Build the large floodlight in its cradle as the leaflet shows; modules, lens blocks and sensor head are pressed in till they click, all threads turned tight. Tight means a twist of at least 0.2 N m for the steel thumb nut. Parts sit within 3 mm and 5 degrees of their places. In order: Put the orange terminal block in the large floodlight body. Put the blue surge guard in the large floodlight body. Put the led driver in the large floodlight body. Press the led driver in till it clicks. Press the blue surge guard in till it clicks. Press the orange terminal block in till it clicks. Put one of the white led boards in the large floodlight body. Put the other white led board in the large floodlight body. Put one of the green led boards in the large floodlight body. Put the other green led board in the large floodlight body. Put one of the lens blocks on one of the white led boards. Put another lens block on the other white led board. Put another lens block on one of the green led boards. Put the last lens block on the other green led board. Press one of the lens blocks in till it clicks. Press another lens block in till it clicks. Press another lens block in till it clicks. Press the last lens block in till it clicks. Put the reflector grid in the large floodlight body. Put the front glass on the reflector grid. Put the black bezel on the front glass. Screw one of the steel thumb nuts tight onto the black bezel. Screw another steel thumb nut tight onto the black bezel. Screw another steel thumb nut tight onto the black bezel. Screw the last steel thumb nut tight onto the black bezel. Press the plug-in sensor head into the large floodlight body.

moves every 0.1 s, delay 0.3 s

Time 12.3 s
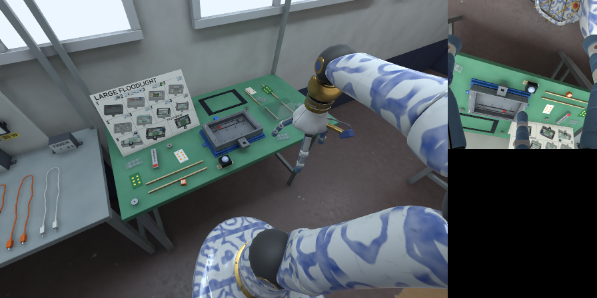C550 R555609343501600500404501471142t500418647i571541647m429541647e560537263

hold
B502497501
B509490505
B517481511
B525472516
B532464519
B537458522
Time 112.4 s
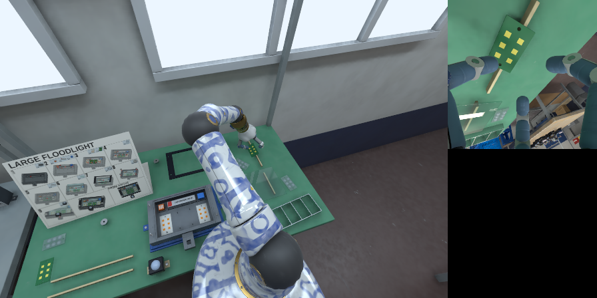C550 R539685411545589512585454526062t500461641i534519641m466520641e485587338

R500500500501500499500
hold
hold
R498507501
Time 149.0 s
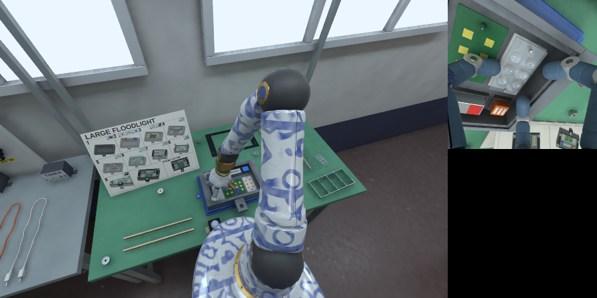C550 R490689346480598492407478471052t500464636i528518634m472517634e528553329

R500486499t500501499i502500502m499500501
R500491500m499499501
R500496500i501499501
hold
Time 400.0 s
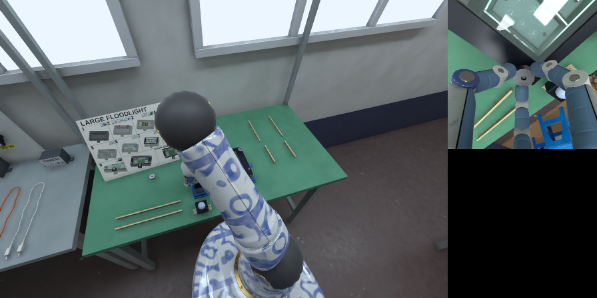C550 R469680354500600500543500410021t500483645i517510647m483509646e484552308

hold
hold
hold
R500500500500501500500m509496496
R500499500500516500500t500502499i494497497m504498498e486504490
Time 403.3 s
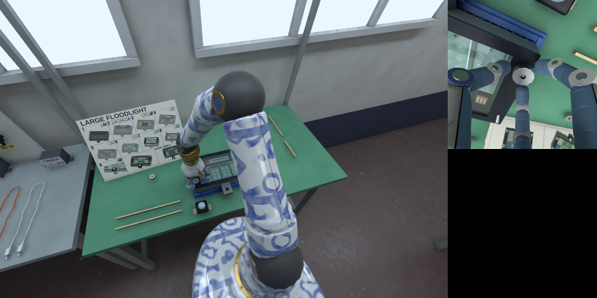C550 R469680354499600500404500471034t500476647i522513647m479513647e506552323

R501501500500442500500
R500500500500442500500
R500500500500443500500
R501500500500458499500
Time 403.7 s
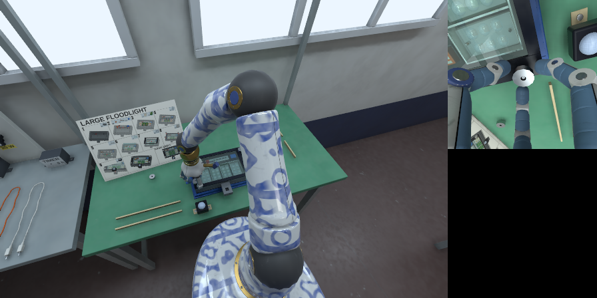C550 R469680354500600500460500408034t500476647i522513647m479513647e513554328

R500500500500481500500
hold
hold
R500500499500497500500t500501500i499499500m501499500
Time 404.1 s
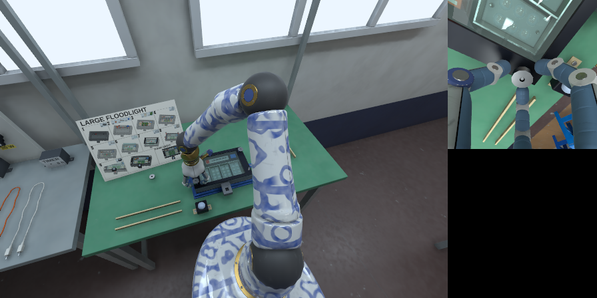C550 R469680354500600500529500404034t500476647i522513647m479513647e520557332

R500500499500476500500t500505500i495497500m504497500
R500501499500453499500
R501501499500443499500t500505500i495497500m505497500
R500500499499446500500t500501500i494497500m505497500
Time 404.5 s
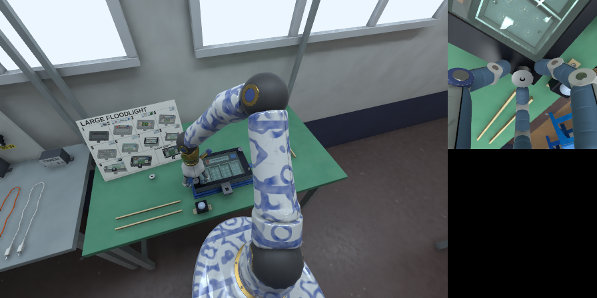C550 R469680354500600500537500407033t500476647i522513647m479512647e520558333

R500500499499466500500i495497500m502499500
R500500500500492500500t500503499i497497498m503499499
R500500500500523500500t500508497i493494495m508496496
R500500500500546501500t500510496i491493494m510494495
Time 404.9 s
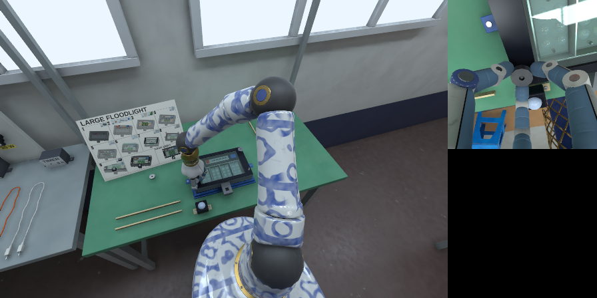C550 R469680354500600500591500459023t500479647i516510648m483509647e526562337

R500499501501556500500t500510496m509493495
R500499501501559500500t500511495i489493494m510492494
R500499501500558500500t500512495i488492493m512491493
R500499501500558500500i488491493
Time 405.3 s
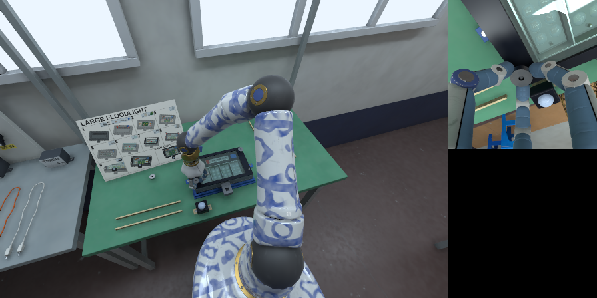C550 R469680354499600500567500425021t500480647i515509647m485510647e525561336

R500499501500558500500i488490493
R500498501500558500500m512490493
R501498501500557500500
R501498501500558500500
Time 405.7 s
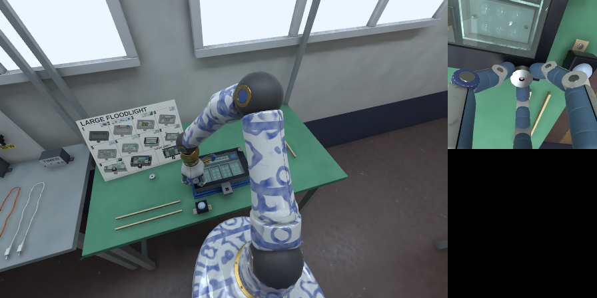C550 R469680354500600500485500401020t500481647i515510646m485510647e517556331

R501498501500558500500
R501498501500558500500
R501498501500558500500
R501498500500558500500
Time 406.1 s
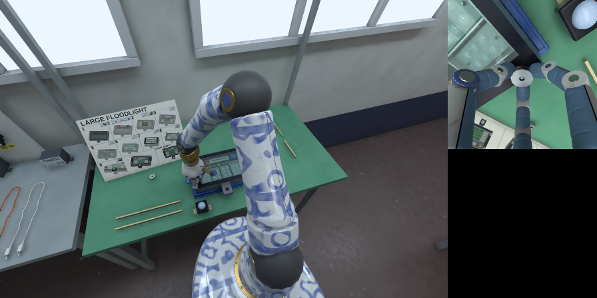C550 R469680354500600499414499448020t500481647i515510647m485510647e510553326

R501498500500558500500m511489493
R501498500500558500500
R500498500500558500500
R500498500500557500500
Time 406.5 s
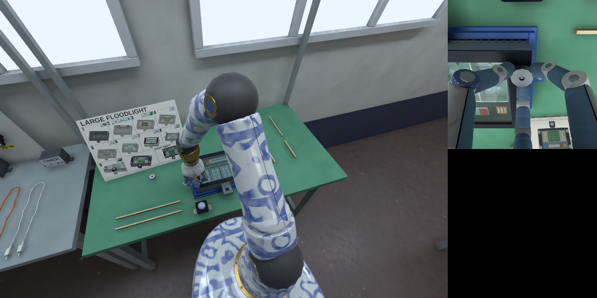C550 R469681354500600499406500533020t500481647i515509647m485510646e503551321

R500498500500558501500
R500498500500558501500
R500497500500558500500
R499497500500557500500
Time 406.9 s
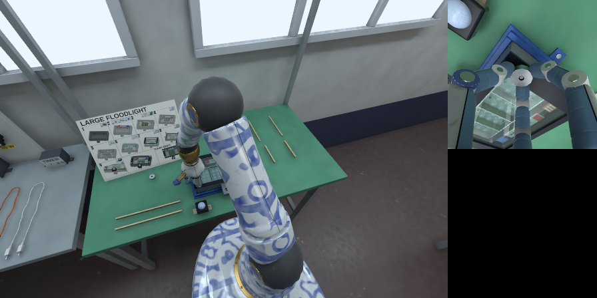C550 R469681354500600499465501594020t500481647i515509647m485509646e496551317

R499498500501557500500
R499497500501557501500
R499497500500558501500i490490493m511490492
R499497500500558501500
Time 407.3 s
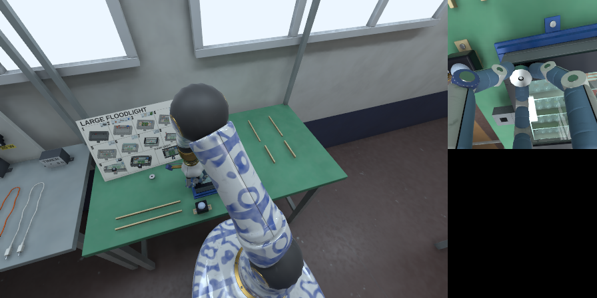C550 R469681354500600499550501587020t500480647i514509647m484509647e490551312

R498497500500557500500
R498497500500557500500
R498497501500558501500
R498497501501558501500
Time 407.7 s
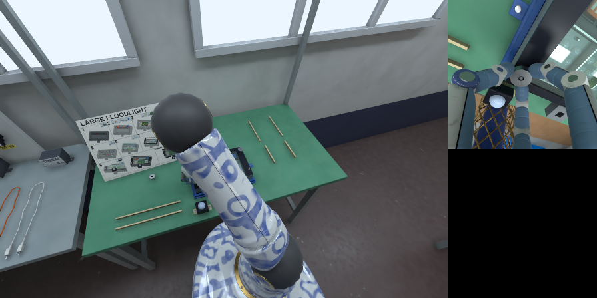C550 R470681354500600499599500517020t500481647i514509647m484509647e483553307

R498497501500557501500
R498497501500553501500
R498497501500533500500
R499497502500512500500
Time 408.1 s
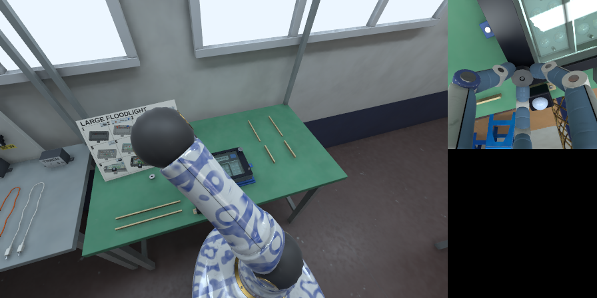C550 R469681354500600500576500435021t500482647i515510647m484510647e476555302

R499497502
hold
R500500500500500500500t500510495i486488492m511490494
hold
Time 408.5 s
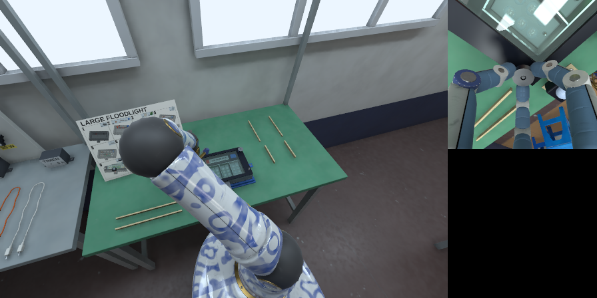C550 R469681354500600499543500410021t500483646i517510647m484509646e471558299

Rm511494495
hold
R500500500500500500500
hold
Rt500509496m512495495
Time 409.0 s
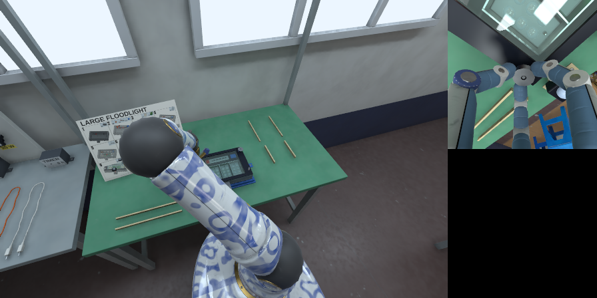C550 R469681354499600499543500410020t500483646i517510647m484506645e471558299

hold
Rt500508496m511496495
R500499501500512500500t500504498i493494496m505498497
R500498501500534500500t500499500i499500500m500499500
R500497501500520500500i500501500m499499500e486509489
R501498501500479499500t500498500i500501500m498499500
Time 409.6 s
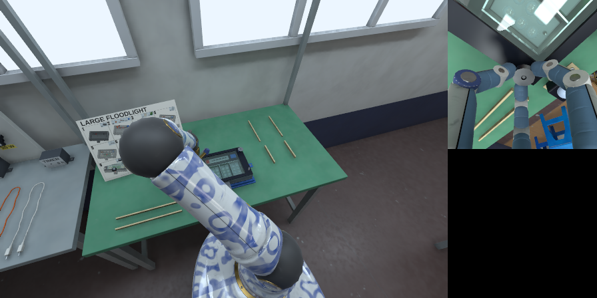C550 R469681354499600499542500409020t500483646i517510647m485507646e471558299

R501500500501451499500t500498500i501501499m498501500
R501500500500443499500t500496500i502501499m497502500
R501500500500442499500t500495500i503501499m496505500
R501500500500442499500i502501499m496506500
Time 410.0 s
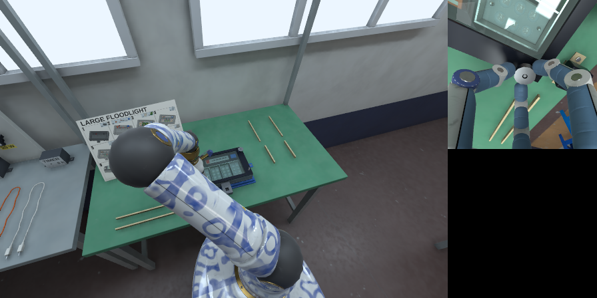C550 R469681354500600500530500405024t500482646i520512648m483507646e468560297

R501500500500443499500t500497500m498504500
R500500500500443500500
R500500500500443500500
R501500500500443500500
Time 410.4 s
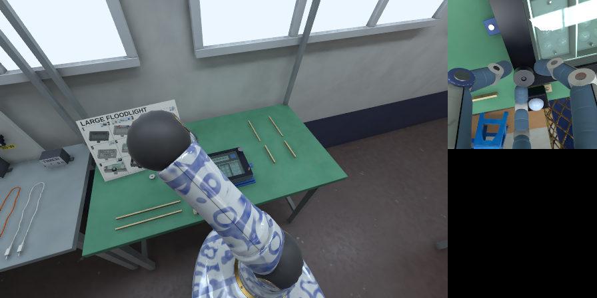C550 R469681354500600500592500462032t500477646i522513647m479511646e475556302

R501499499500442500500
R500499500500443499500
R500500500500443499500
R500500500500443500500
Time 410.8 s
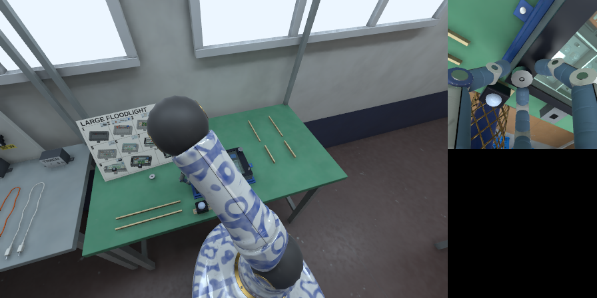C550 R469681354500600500589500546035t500475646i522513647m478513646e483553307

R501500500500444500500
R501500500500443500500
R500500500500442499500
R500500500500442499500
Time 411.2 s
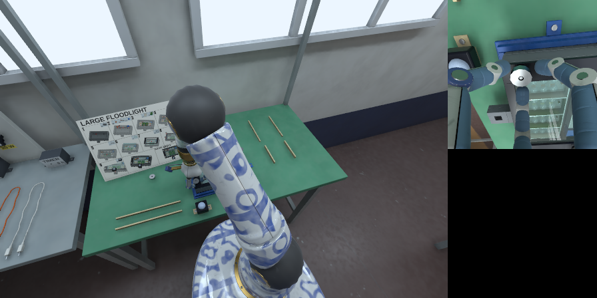C550 R469681354500600500522500598035t500475646i522513647m478513646e489551312

R500500499500443500500
R501500499500444500500
R501500500500443499500
R500501500500443499500
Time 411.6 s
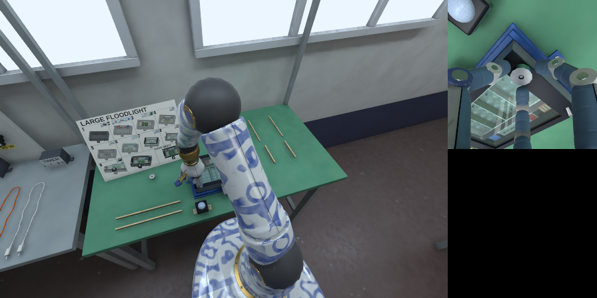C550 R469680354500600500439500579035t500475646i522513647m478513646e496551316

R500501500500443499500
R501500500500443500500
R500500500500443500500
R500500499500443499500
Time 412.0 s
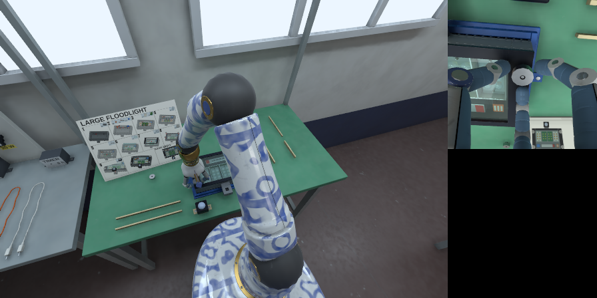C550 R469681354500600500400500504035t500475646i522513647m478513646e503551321

R500500499500442499500
R500500500500443500500
R501500500499443500500
R501501499499443500500e514507510
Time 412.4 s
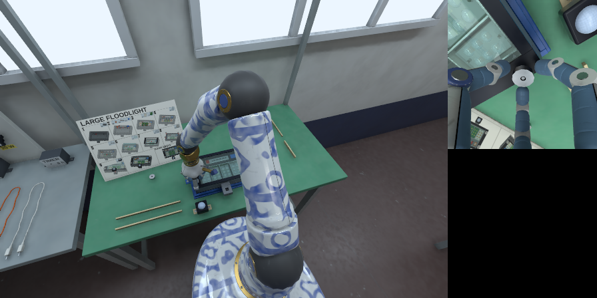C550 R469681354500600500432500426035t500475646i522513647m478513646e509553326

R500500500500458500500
R500500500501482500500
R500500500500496500500
R500500500500500500500
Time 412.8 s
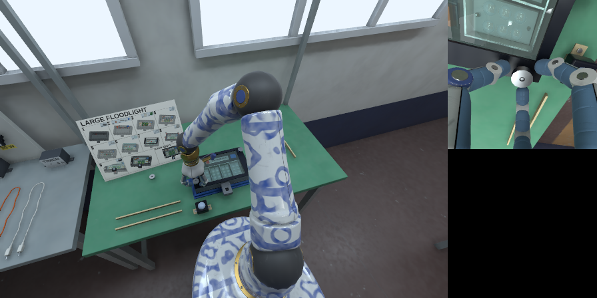C550 R469681354500600499513499401035t500475646i522513647m478513646e516556331

hold
R500499499500485500500t500504500i496498500m504498500
R500499499500461500500
R501500500500446500500t500504500i496498500
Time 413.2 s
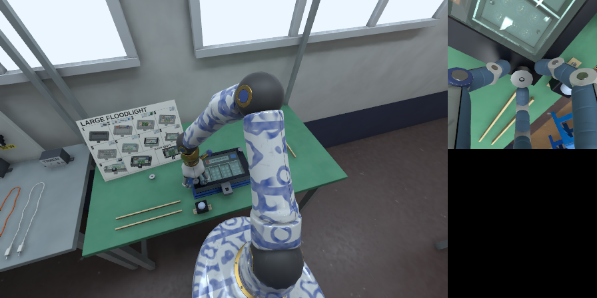C550 R469681354500600500530500404035t500475646i522513647m478513646e517557331

R501500500500442500500t500504500i496497500m504497500
R500500500500457500500t500499500i496497500e517514512
R500500500500481500500t500499500i496497500m504497500
R500500500500511500500t500501500i499500500m501500500e502503502
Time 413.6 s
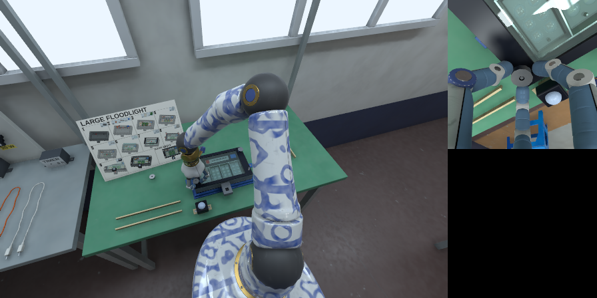C550 R469680354500600500571500430028t500479646i519511647m481511646e522559334

R500500500500539500500t500506498i494497497m506497497
R500500500500554500500t500510496i489494494m511494494
R500500500500557500500t500512495i486492492m513491492e480487487
R500499501500557500500
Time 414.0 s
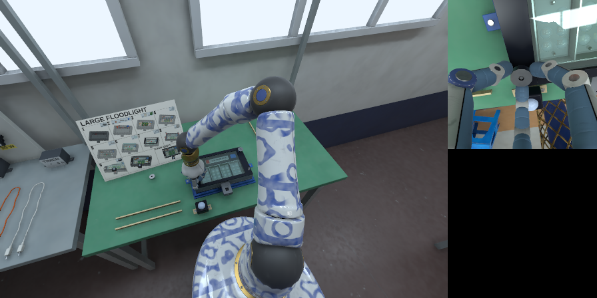C550 R469680354500600500589500455024t500478647i516509647m483510647e526562337

R500498501500558500500
R500499501500558500500i488493493
R500498501500558500500m513492493
R500498501500558500500
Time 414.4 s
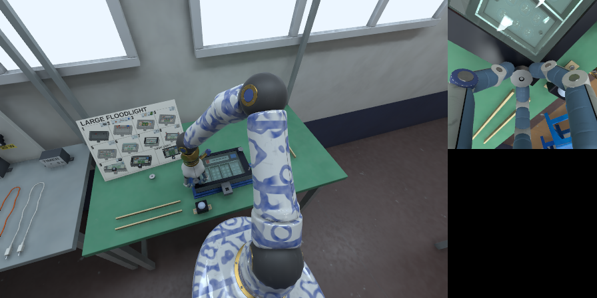C550 R469680354500600500526500403021t500481646i515509646m484510646e519557332

R500498501501558500500
R500498500501557500500
R500498500500557501500
R500498500500557501500
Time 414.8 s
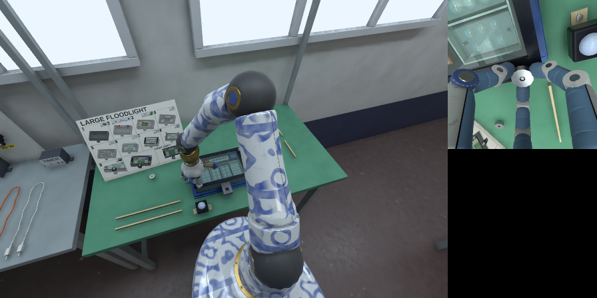C550 R469681354500600499442499419021t500481646i516509646m484510646e512554327

R500498500500558500500
R500498500500558500500
R500498500500558501500
R500498500500558501500
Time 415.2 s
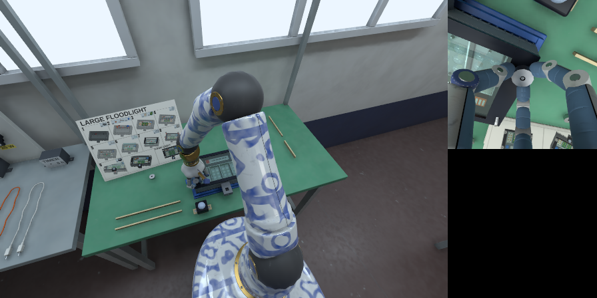C550 R469681354499600500400499492021t500481646i516509646m485510646e505552322

R500498500500557500500
R499498500500557500500
R499498500500557501500
R499497501500558501500
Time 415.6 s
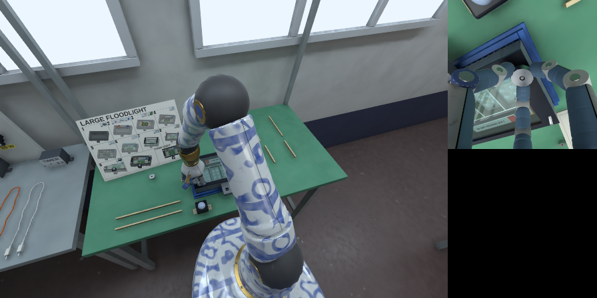C550 R469681354500600500431500572021t500481646i516509646m485510646e498551318

R499497501500558501500
R499498500500558501500
R499498500500557500500
R499497501500557500500
